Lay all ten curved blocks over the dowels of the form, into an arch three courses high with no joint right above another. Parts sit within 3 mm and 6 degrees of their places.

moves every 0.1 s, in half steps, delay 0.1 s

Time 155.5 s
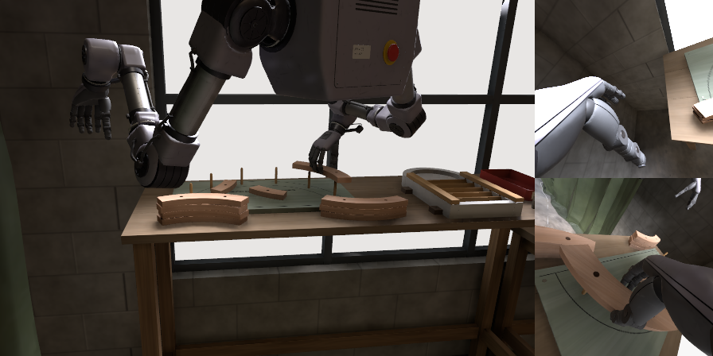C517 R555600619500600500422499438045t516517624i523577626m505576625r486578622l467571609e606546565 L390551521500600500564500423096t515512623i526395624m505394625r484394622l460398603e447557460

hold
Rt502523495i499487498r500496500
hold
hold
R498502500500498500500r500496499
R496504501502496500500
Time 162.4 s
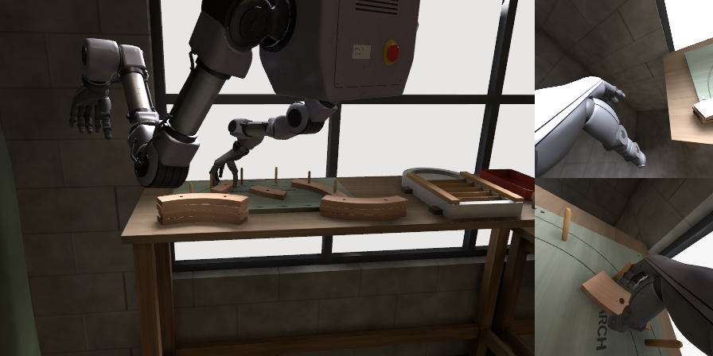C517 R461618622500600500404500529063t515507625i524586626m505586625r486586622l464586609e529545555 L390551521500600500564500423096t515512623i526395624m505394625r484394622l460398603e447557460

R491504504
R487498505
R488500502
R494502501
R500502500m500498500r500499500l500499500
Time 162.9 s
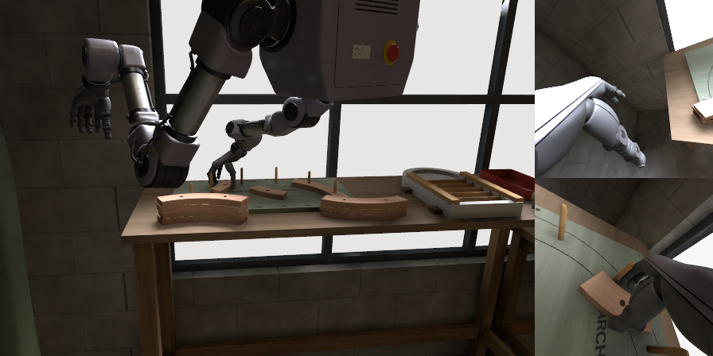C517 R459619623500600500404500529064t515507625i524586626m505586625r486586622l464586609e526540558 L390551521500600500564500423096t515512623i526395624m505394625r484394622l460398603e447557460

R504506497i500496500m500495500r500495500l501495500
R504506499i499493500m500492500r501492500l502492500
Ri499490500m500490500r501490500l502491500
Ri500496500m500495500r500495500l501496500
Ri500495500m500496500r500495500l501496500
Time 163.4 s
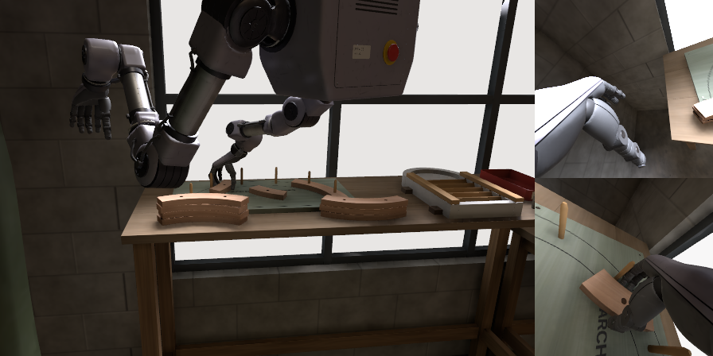C517 R459620623500600500404500529055t515507625i523577626m505576625r487577622l466577610e526540558 L390551521500600500564500423096t515512623i526395624m505394625r484394622l460398603e447557460

Rt500505500i500497499m500499500
Rt501519498i499490498m500496499r500498500
Rt500502500i500499500m500499500
Rt500507500i500496500m500498500r500498499l500498500
Rt501523497i499487498m500494499r500496499l501495500
R500498500t503539489i498480494m500490497r500495499
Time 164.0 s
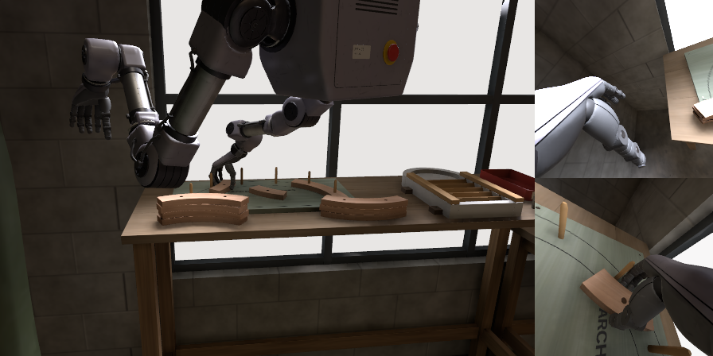C517 R459620623500600500404500529048t515511625i523574625m505574625r487574622l466574610e526540558 L390551521500600500564500423096t515512623i526395624m505394625r484394622l460398603e447557460

R500484500t503540489i498479494m500490497r500495499
R498462500t503537490m500488497l500498500
R498428500t502531493i499482496m500489498r500496499
R504402499t502525495i499485497m500492498r500497500
R531400494500494500500t501518497i499489498m500494499r500498500
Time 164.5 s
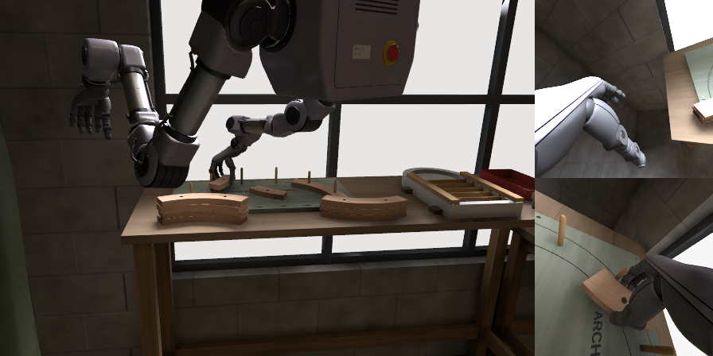C517 R459612623500600500404500529044t515514625i523573625m505573625r487573621l467570610e528544555 L390551521500600500564500423096t515512623i526395624m505394625r484394622l460398603e447557460

R563412488500488500500t501514498i499491498m500495499r500499500l500499500
R599446483500482498500t500511499i499493499m500496499
R621472481498476498500t500509499i500494499
R632492479498472500500i499493499l500499500
R633498481498472500500t501513499i499492499
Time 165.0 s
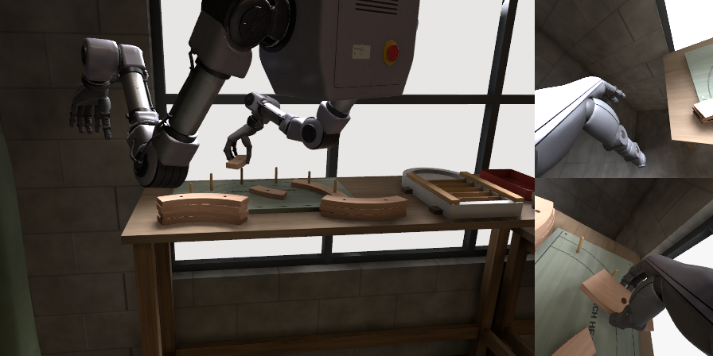C517 R477593619500600501402500518046t515512625i523573626m505573626r487574622l467569610e543556549 L390551521500600500564500423096t515512623i526395624m505394625r484394622l460398603e447557460

R632502479498474498500t501517498i499490498m500495499r500498500l500499500
R634502478498474498500t501520498i499489498l500498500
R634502478498472500500t501519498i499490498
R637500480498472500500t501518498r500497499l500498500
R633500481498474500500t501516498i499491498l500498500
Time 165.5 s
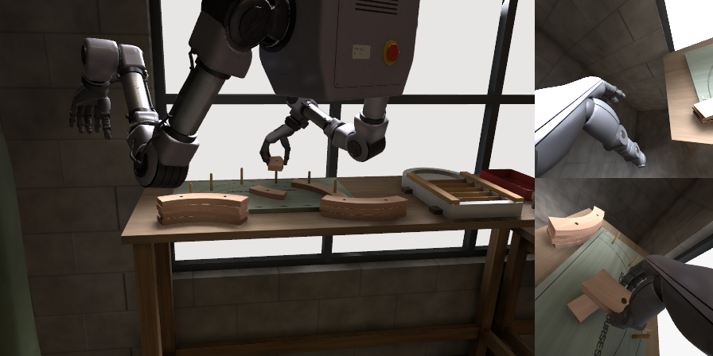C517 R512593613500600501400500493045t515513625i523572626m505573626r487573622l468568610e578561551 L390551521500600500564500423096t515512623i526395624m505394625r484394622l460398603e446557460

R632500479498474500500t501514498i499492498r500498500
R636502478498472500500t501513499r500499500
R630506479498474500500m500496499
R623514482498476500500t502514499r500498500
R607522485498480500500t502516498l500501500
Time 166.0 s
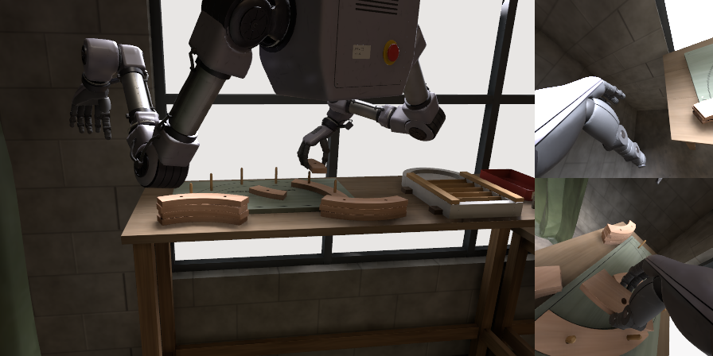C517 R546594607500600501405500470045t515512625i523572625m505572626r487573622l468566610e621543556 L390551521500600500564500423096t515512623i526395624m505394625r484394622l460398603e447557460

R571530490500486500500m500495499
R538534495t501517498i499491498r500498499
R510522498t501516498
R502508500m500495498
hold
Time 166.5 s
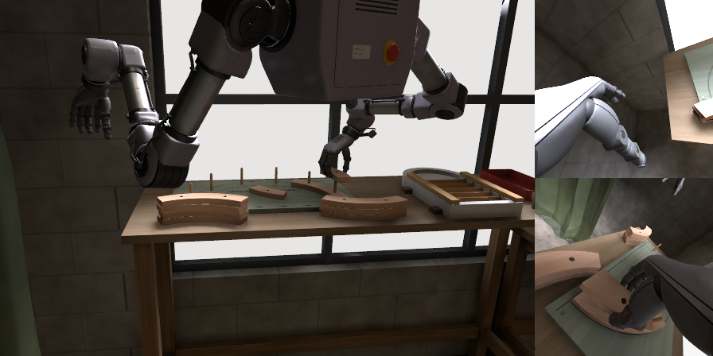C517 R562600604500600500408500460045t516512625i523572625m505572626r487573622l468567610e633531557 L390551521500600500564500423096t515512623i526395624m505394625r484394622l460398603e447557460

R500500500
hold
Rt501518498r500499500l500499500
hold
Ri499490498
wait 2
R500502500500498500500
R498506498500496498500
R496508499502496498500
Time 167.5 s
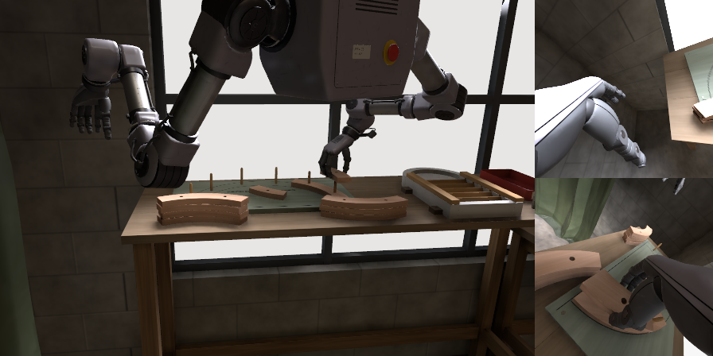C517 R562601604500600500409500459045t515512625i523572625m505572625r487573622l468566610e632531557 L390551521500600500564500423096t515512623i526395624m505394625r484394622l460398603e447557460

R498510498
R500510500
R500512500
R500512500
hold
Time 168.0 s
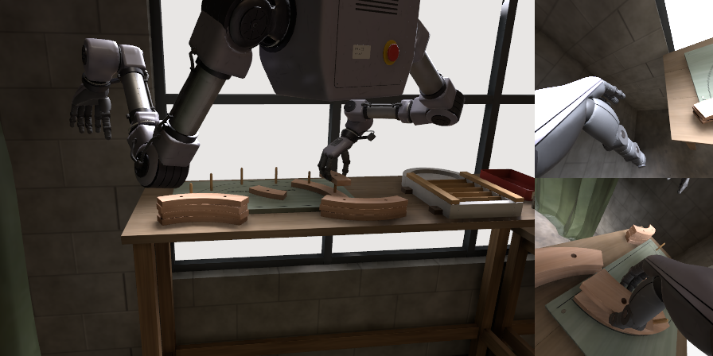C517 R562603604501600501409501458045t515512625i523572625m505572625r487573622l468566610e630535555 L390551521500600500564500423096t515512623i526395624m505394625r484394622l460398603e447557460

hold
hold
R500510500
R500522500
R500534498
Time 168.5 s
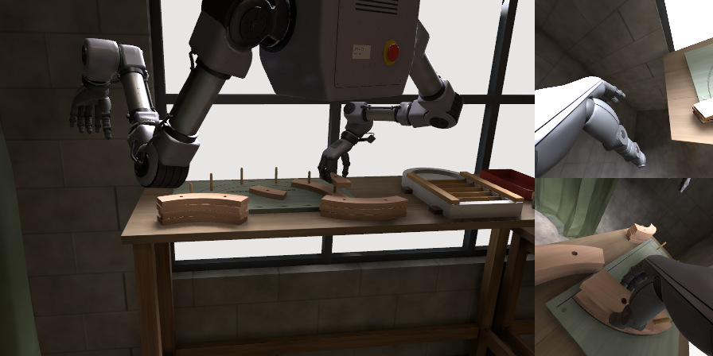C517 R562606604501600501409501458045t515512625i523572625m505572625r487573622l468566610e629537554 L390551521500600500564500423096t515512623i526395624m505394625r484394622l460398603e447557460

R500540500t500513499i500493499m500496499
R498538500t500504500i500498500m500499500r500499500
R500528500t500499500i500501500m500501500r500501500
R500514500l500501500
R500504502500500500500i500501500m500501500r500501500l500502500
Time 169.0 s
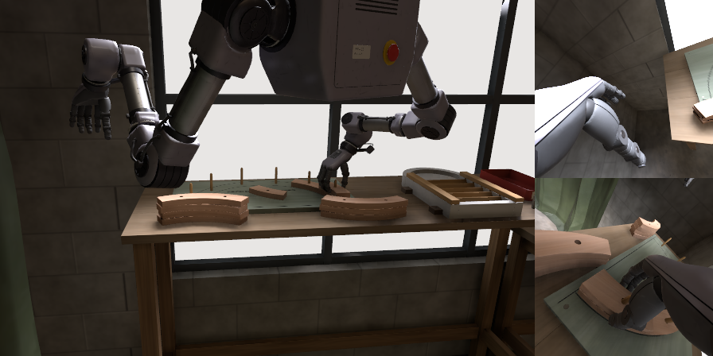C517 R562614604501600501409501458048t515510625i523573626m505573625r487574622l468566610e623544551 L390551521500600500564500423096t515512623i526395624m505394625r484394622l460398603e447557460

Rt500499500i500501500m500501500r500502500
Rt500497500i500503500m500503500r500503500l499504500
Rt500494500i501508500m500508500r499508500l499507500
Rt500497500i501509500m500509500r499508500l497514499
Rt500500499l497514499
R500498500t500503500i500502500l498512500
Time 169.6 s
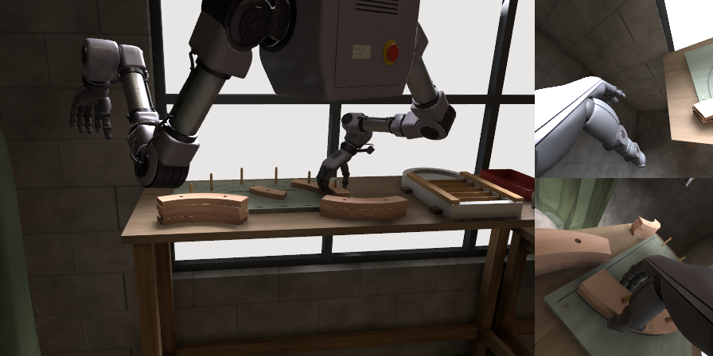C517 R562615604501600501409501458060t515506625i524581626m505581625r486581622l466574609e623544551 L390551521500600500564500423096t515512623i526395624m505394625r484394622l460398603e447557460

R500482500t500503500l499505500
R500462500t500501500i500501500m500502500r500502500l499502500
R504432499500498500500t500497500i500505500m500505500r499505500l500501501
R507410493500490500500t500496500i501506500m500505500r499506500l500502501
R523416463500464500500
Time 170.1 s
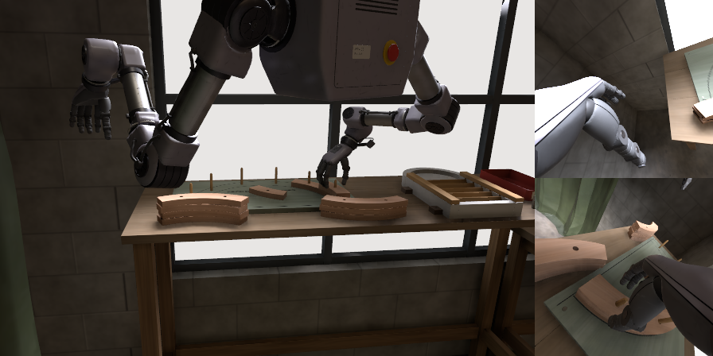C517 R562607604501600501409501458062t515508624i524585626m505586625r486585622l464586609e628538554 L390551521500600500564500423096t515512623i526395624m505394625r484394622l460398603e447557460

R540442431498434500500t500498500l500502499
R551470415496418501500
R552488413496414501500
R554502410498412500500l500501500
R554512410498412500500l500499501
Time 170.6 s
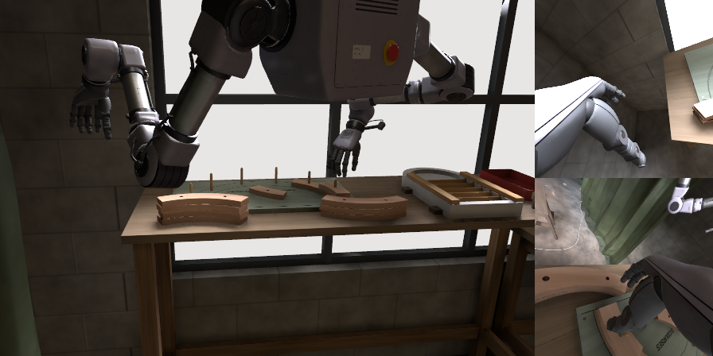C517 R571593588500600501446501416070t515505624i524589626m505589625r485590622l463588609e639517561 L390551521500600500564500423096t515512623i526395624m505394625r484394622l460398603e447557460

R550534419498420498500l500499500
R540554433498434498500l500501500
R524560457498458498500l500501500
R511550482498482498500
R504530497
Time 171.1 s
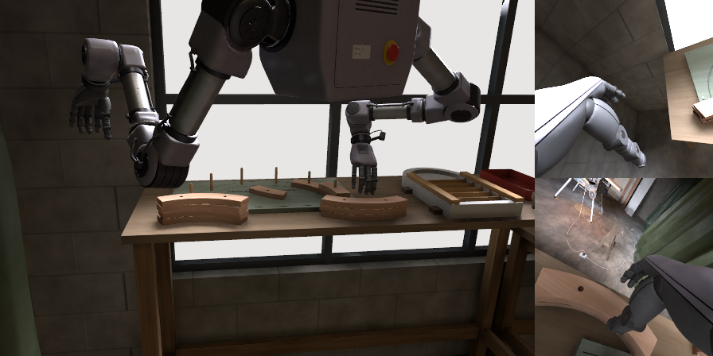C517 R582603569500600500505500400070t515504624i524589626m505589625r485590622l463589609e638533546 L390551521500600500564500423096t515512623i526395624m505394625r484394622l460398603e447557460

R500512500500498500500
hold
hold
Rl500501500
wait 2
R500488498
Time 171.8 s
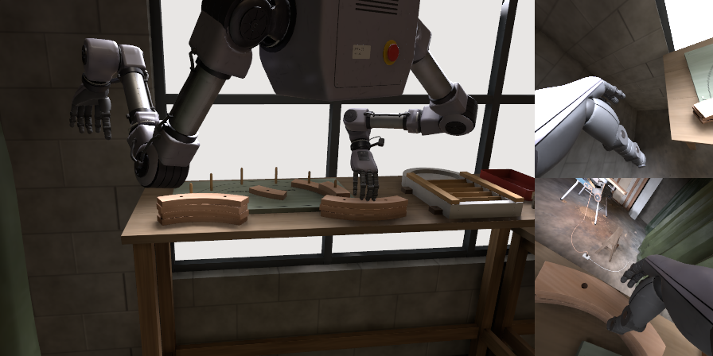C517 R583606569500600500508500400070t515504624i524589626m505589625r485590622l463589609e634539542 L390551521500600500564500423096t515512623i526395624m505394625r484394622l460398603e447557460

R500474500
R502456502
R500446502
R500450500
R500464500500500500500
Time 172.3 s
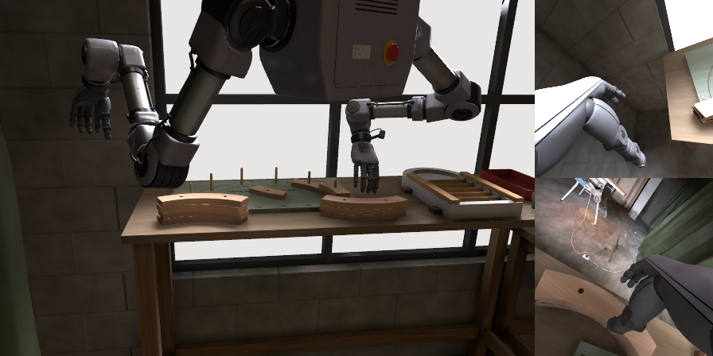C517 R583598569500600500508500400070t515504624i524589626m505589625r485590622l463589609e640527550 L390551521500600500564500423096t515512623i526395624m505394625r484394622l460398603e447557460

R500482498
R500492500
hold
hold
B499499501
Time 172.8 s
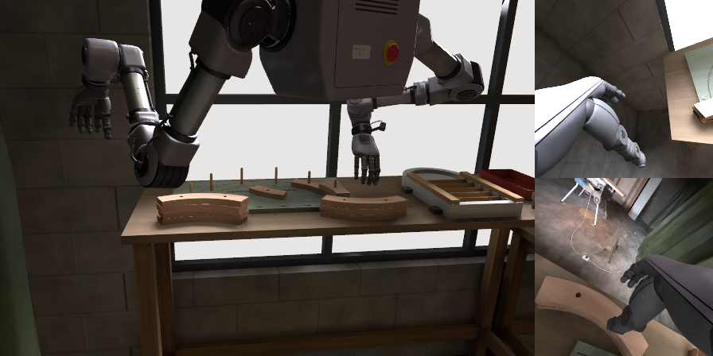C517 R583593569500600500508500400070t515504624i524589626m505589625r485590622l463589609e642517556 L390551521500600500564500423096t515512623i526395624m505394625r484394622l460398603e447557460

B495492508
B487479522
B479465535
B476459542
B477461539
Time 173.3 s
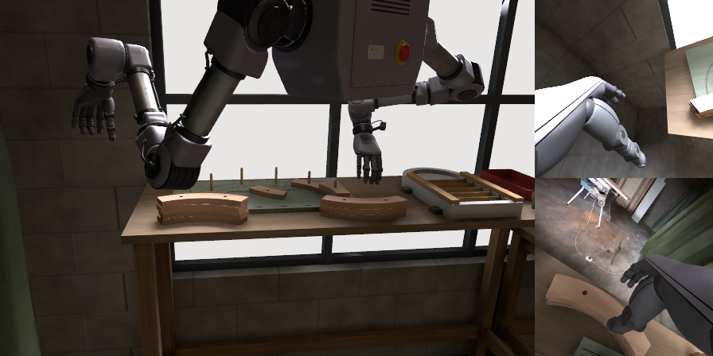C517 R586593572500600500513500401070t515504624i524589626m505589625r485590622l463589609e646517563 L396551514500600500568500426096t515512623i526395624m505394625r484394622l460398603e456557456

B484472528
B493488513
hold
hold
hold
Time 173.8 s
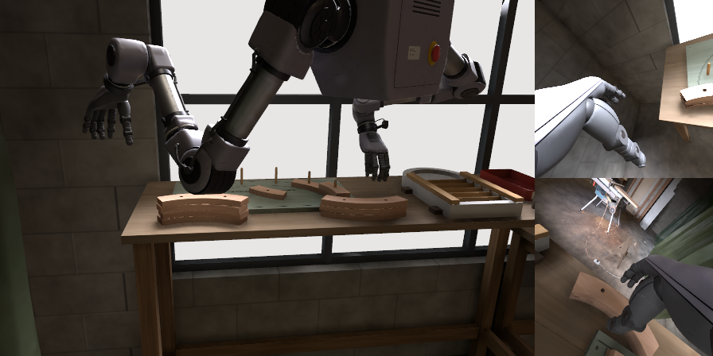C517 R591593579500600500522500402070t515504624i524589626m505589625r485590622l463589609e652517574 L407551504500600500574500433096t515512623i526395624m505394625r484394622l460398603e472557451

hold
hold
R489502484500508500500
R476510470500518500500
R467534455500524500500
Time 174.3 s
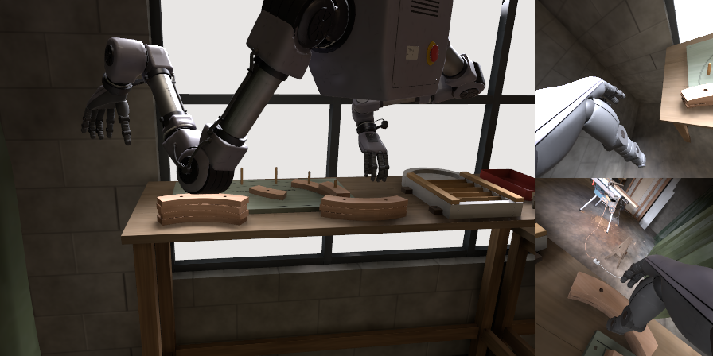C517 R590593577500600500520500402070t515504624i524589626m505589625r485590622l463589609e651518573 L407551505500600500574500432096t515512623i526395624m505394625r484394622l460398603e471557452

R467556455500524500500
R476562468500518500500
R489552488
R498526500
hold
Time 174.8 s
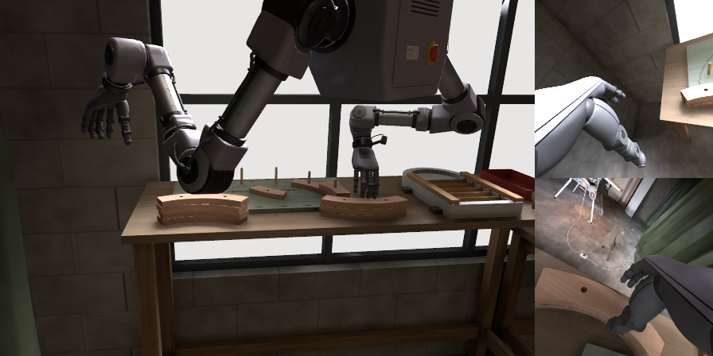C517 R583605569500600500503500400070t515504624i524589626m505589625r485590622l463589609e646541554 L407551504500600500574500432096t515512623i526395624m505394625r484394622l460398603e471557452

R500500500
hold
hold
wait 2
R500516500t500503500i500498500m500497500r500497500l501495500
R500530500t500507500i499494500m500493500r501493500l502492500
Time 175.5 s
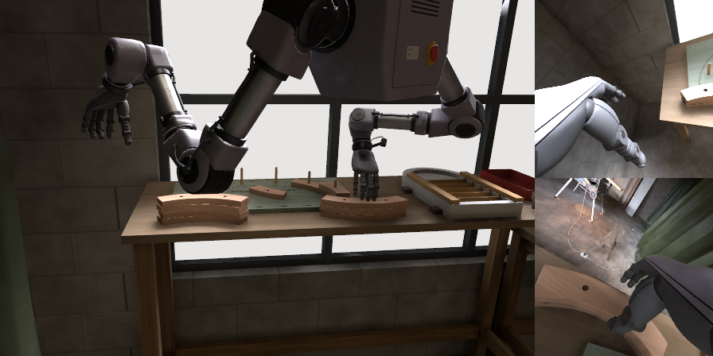C517 R583607569500600500503500400070t515504624i524589626m505589625r485590622l463589609e645543552 L407551505500600500574500432096t515512623i526395624m505394625r484394622l460398603e471557452

R500538498t500510500i499491500m500490500r501490500l502490500
R500534500t500511500i499490500m500489500r501490500l501495500
R500522500t500509500i499490500m500495500r500495500l501495500
R500508500t500503500i500495500r500495500l501496500
Rt500499500i500499500m500499500r500495500l501495500
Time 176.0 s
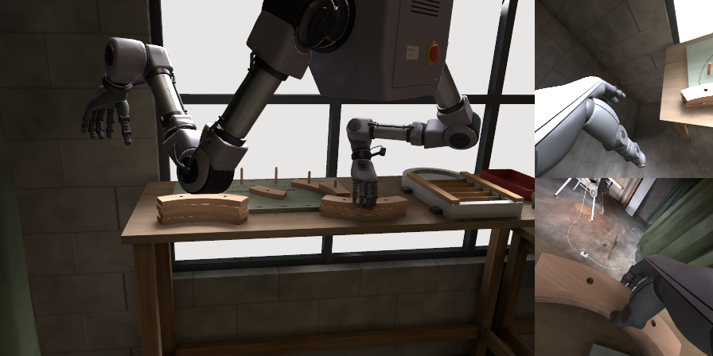C517 R583614569500600500503500400047t515516625i523577626m505578626r486578622l466577609e640550546 L407551505500600500574500432096t515512623i526395624m505394625r484394622l460398603e471557452

Rt501515498i499492499m500494499r501494500l501496500
Rt503532492i499484497m500491498r500496499
Rt504542486i498479495m500489497r500494499
Rt503537488i499482495m500490497
Rt502533490i498481495m500488497r500495499l501497500
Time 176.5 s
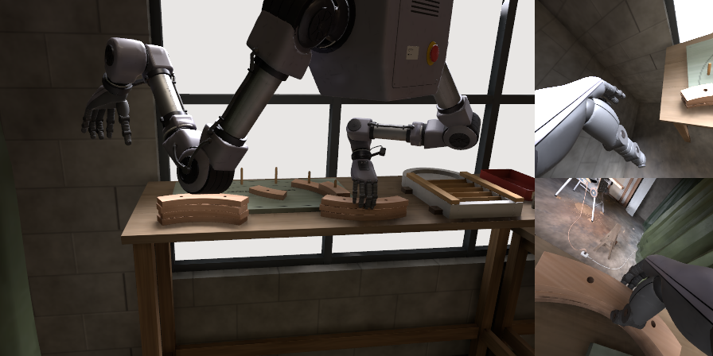C517 R583614569500600500503500400043t515518624i523576626m505576625r487575622l467573609e640550545 L407551505500600500574500432096t515512623i526395624m505394625r484394622l460398603e471557452

R500496500t501526494i499484497m500490498r500496499
R500482500t501520496i499488498m500492498r500497499
R500462500t501515497i499491499m500494499
R500434502t500511498i500493499m500495499r500498500
R495414507500506500500t500509498i500494499r500499500
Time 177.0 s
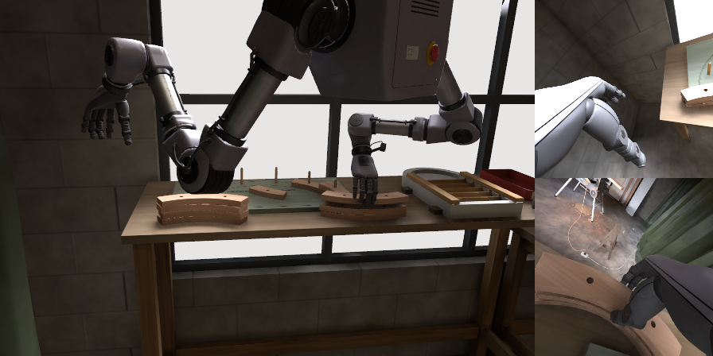C517 R583609569500600500503500400044t515517624i523576626m505576626r487575622l467570609e643547548 L407551505500600500574500432096t515512623i526395624m505394625r484394622l460398603e471557452

R467418529500532500500t500511498
R435436551498560500500t501517498i499492499m500494499r500498499
R415464567498576502500t502524495i499489498m500493498r500497499
R410486572500584502500t502526495i499488498m500492498
R407496575500586502500t502524495
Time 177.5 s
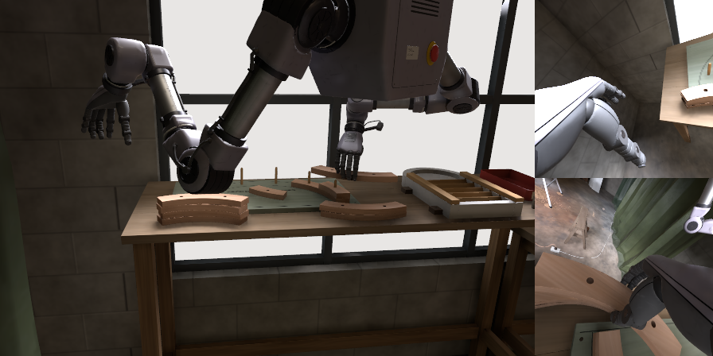C517 R570593580501600500461501408044t515517624i523576625m505576625r487575621l467570609e648528570 L407551505500600500574500432096t515512623i526395624m505394625r484394622l460398603e471557452

R407500575500586502500t502522495r500498500
R405500577500588502500t502521496i499489498m500493498
R408500575500586502500t502519496i499490498
R407500575502586502500
R407500575502586502500t501518497
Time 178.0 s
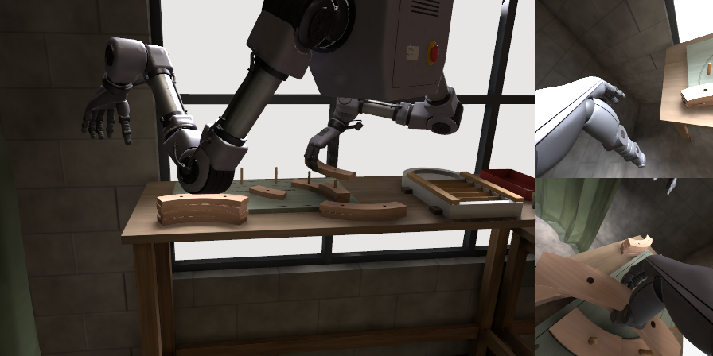C517 R547593600500600499408500462044t515517624i523576625m505576625r487575622l467570609e636543566 L407551505500600500574500432096t515512623i526395624m505394625r484394622l460398603e471557452

R408498573502584502500
R407498575502586500500t501520497
R408498573502586500500
R408500571502586500500
R406500573502586500500
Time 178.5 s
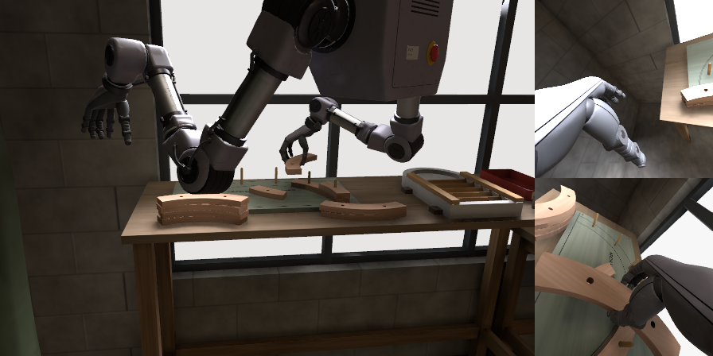C517 R523593619500600499407500537044t515516625i523575625m505576625r487575622l467570609e603562555 L407551505500600500574500432096t515512623i526395624m505394625r484394622l460398603e471557452

R406498573502586500500t501519497i499491499m500494499
R408500573504584497500t501518497
R408504571504582497500t501517497i500492499
R409512566504578499500t501515497m500494499
R422520558504570499500t501514498i500493499
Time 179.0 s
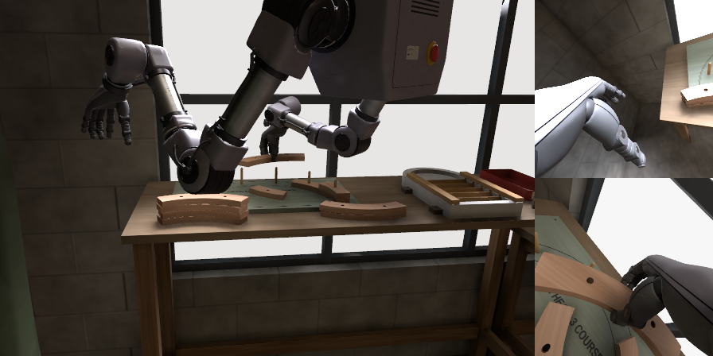C517 R500594638500600499458501591044t515517625i523576626m505576626r487575622l467570609e563560553 L407551505500600500574500432096t515512623i526395624m505394625r484394622l460398603e471557452

R448528537502546500500m500495499
R472530515502522500500t501515498i500492499m500494499
R493524503t501516497
hold
hold
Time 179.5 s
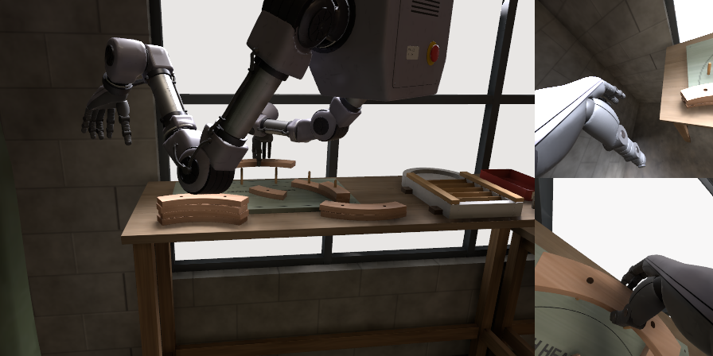C517 R491601645500600500484500599044t515516625i523576626m505576626r487575622l467570609e548550558 L407551504500600500574500432096t515512623i526395624m505394625r484394622l460398603e471557452

hold
Rt501515498
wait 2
R500500500
R500504500498498500500
R500510502498496500500
R500510502
